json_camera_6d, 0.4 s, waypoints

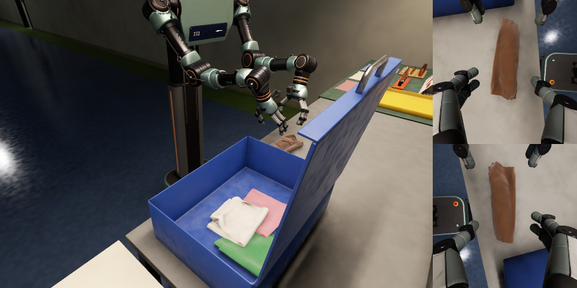R 230 -72 1042, 36 69 63, 63 32 -71, 89, tips 0 -54 145, 12 52 147, -12 53 147. L 318 -111 1105, -23 95 21, -66 -31 68, 90, tips 0 54 146, 12 -53 147, -12 -53 147. Base. Camera 1458, 0 -84 -54
{"right": {"position": [0.230, -0.072, 1.042], "rotation": [0.690, -0.651, 0.316, 0.629, 0.323, -0.707], "gripper": 0.089, "thumb": [0.000, -0.054, 0.145], "index": [0.012, 0.052, 0.147], "middle": [-0.012, 0.053, 0.147]}, "left": {"position": [0.318, -0.111, 1.105], "rotation": [-0.715, -0.022, -0.699, -0.659, -0.312, 0.684], "gripper": 0.090, "thumb": [0.000, 0.054, 0.146], "index": [0.012, -0.053, 0.147], "middle": [-0.012, -0.053, 0.147]}, "base": [0.000, 0.000, 0.000]}

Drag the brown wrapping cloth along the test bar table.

{"right": {"position": [0.237, 0.010, 1.084], "rotation": [0.700, -0.646, 0.305, 0.634, 0.365, -0.682], "gripper": 0.090, "thumb": [0.000, -0.054, 0.145], "index": [0.012, 0.053, 0.147], "middle": [-0.012, 0.053, 0.147]}, "left": {"position": [0.316, -0.026, 1.140], "rotation": [-0.708, -0.020, -0.706, -0.655, -0.355, 0.667], "gripper": 0.090, "thumb": [0.000, 0.054, 0.146], "index": [0.012, -0.053, 0.147], "middle": [-0.012, -0.053, 0.147]}, "base": [0.000, 0.000, 0.000]}
